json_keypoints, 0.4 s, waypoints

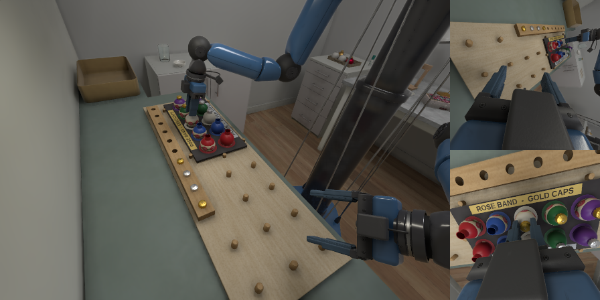R 448 -454 92, 17 -5 -98, -24 -97 0, 23. L 546 110 167, 12 -81 -58, -64 -51 57, 75. Base. Camera 836 130 511, -53 -53 -66, -74 67 7
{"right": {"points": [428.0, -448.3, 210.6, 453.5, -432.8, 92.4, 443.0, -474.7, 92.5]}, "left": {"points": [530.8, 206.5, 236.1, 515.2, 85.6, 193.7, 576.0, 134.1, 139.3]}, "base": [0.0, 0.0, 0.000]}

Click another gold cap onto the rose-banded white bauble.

{"right": {"points": [428.4, -448.6, 213.5, 450.8, -444.0, 95.2, 445.9, -463.5, 95.3]}, "left": {"points": [530.6, 206.6, 236.2, 515.0, 85.7, 193.8, 575.8, 134.2, 139.5]}, "base": [0.0, -0.1, 0.000]}
